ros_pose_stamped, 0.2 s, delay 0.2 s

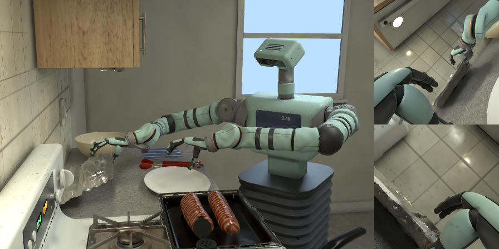R 562 -503 115, 53 -35 -77, 65 -42 63, 63, tips 12 2 104, 18 77 105, 4 79 105. L 512 -169 160, 21 -52 -83, -31 77 -56, 75, tips 13 4 105, 18 -83 105, 3 -83 105. Camera 1599 646 562, -79 -57 -20, -59 81 1
right_pose: {position: {x: 0.5622, y: -0.5031, z: 0.1149}, orientation: {x: 0.829, y: 0.447, z: 0.158, w: 0.297}}
right_gripper: {position: 0.0629}
right_thumb: {thumb_x: 0.0125, thumb_y: 0.0025, thumb_z: 0.1045}
right_index: {index_x: 0.0176, index_y: 0.0773, index_z: 0.1053}
right_middle: {middle_x: 0.0035, middle_y: 0.0785, middle_z: 0.1052}
left_pose: {position: {x: 0.5122, y: -0.1692, z: 0.1601}, orientation: {x: -0.183, y: 0.939, z: -0.286, w: 0.057}}
left_gripper: {position: 0.0745}
left_thumb: {thumb_x: 0.0128, thumb_y: 0.0043, thumb_z: 0.1046}
left_index: {index_x: 0.0178, index_y: -0.0826, index_z: 0.1052}
left_middle: {middle_x: 0.0034, middle_y: -0.0831, middle_z: 0.1050}

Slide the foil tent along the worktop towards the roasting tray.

right_gripper: {position: 0.0483}
right_thumb: {thumb_x: 0.0125, thumb_y: 0.0097, thumb_z: 0.1045}
right_index: {index_x: 0.0176, index_y: 0.0692, index_z: 0.1053}
right_middle: {middle_x: 0.0036, middle_y: 0.0705, middle_z: 0.1052}
left_pose: {position: {x: 0.5122, y: -0.1693, z: 0.1599}, orientation: {x: -0.183, y: 0.939, z: -0.286, w: 0.057}}
left_gripper: {position: 0.0742}
left_thumb: {thumb_x: 0.0129, thumb_y: 0.0043, thumb_z: 0.1046}
left_index: {index_x: 0.0179, index_y: -0.0826, index_z: 0.1060}
left_middle: {middle_x: 0.0033, middle_y: -0.0830, middle_z: 0.1050}
